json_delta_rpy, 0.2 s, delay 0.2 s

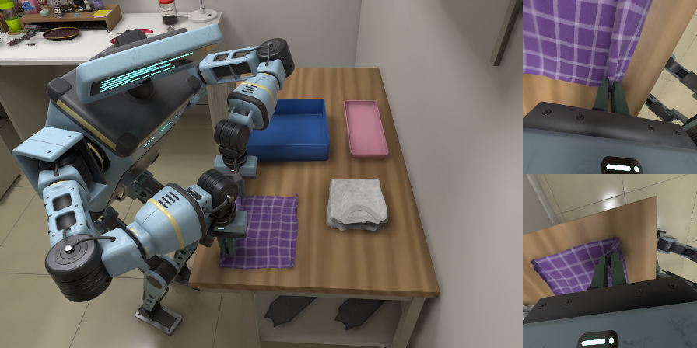R 482 -188 43, 1 0 -100, -94 -33 0, 8. L 413 7 39, 0 0 -100, -94 -33 0, 8. Base. Camera 871 -722 874, -34 66 -67, 91 42 -5

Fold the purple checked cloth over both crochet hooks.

{"right": {"position": {"x": 2.6, "y": 1.0, "z": -2.1}, "grip": 0.22}, "left": {"position": {"x": 2.0, "y": 0.9, "z": -1.6}, "grip": 0.22}}
